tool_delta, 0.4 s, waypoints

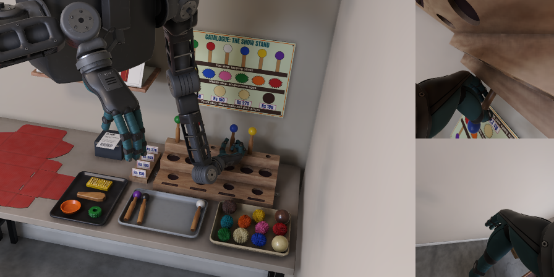R -132 503 791, 0 100 0, 68 0 -73, 96, tips 15 -12 123, 21 106 124, 4 106 125, -13 107 122. L 164 1016 1605, 5 -32 95, -96 -28 -4, 28, tips 15 -25 124, 24 -69 125, 6 -68 125, -10 -40 66. Base. Camera 1170, 4 53 85, 100 -7 0

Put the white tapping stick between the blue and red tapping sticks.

R500500500 L448523435500500500499t500500500i500500500m500500500r500500500 B500500500
